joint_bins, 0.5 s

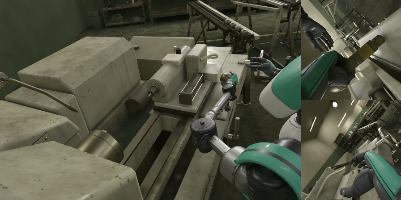R joints -18 45 39 121 15 -20 131, 526 -499 189, 92 38 7, 38 -93 1, 72, tips 15 3 125, 21 90 126, 4 90 125, -13 92 122, -28 91 109. L joints 90 -12 -89 65 10 -23 -21, 598 -333 127, 95 -30 -12, 31 94 13, 0, tips 21 -52 119, 21 -61 127, 5 -37 100, -12 -94 122, -27 -93 108. Torso joints 188. Camera -52 612 778, 69 -46 -55, -63 -77 -14

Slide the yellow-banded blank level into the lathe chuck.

128 128 128 128 128 128 128 194 128 128 128 128 128 128 128 128 128 128 128 128 128 128 128 138 128 127 129 141 126 125 0 131 116 119 128 128 128 128 129 128 128 128 128 127 123 126 128
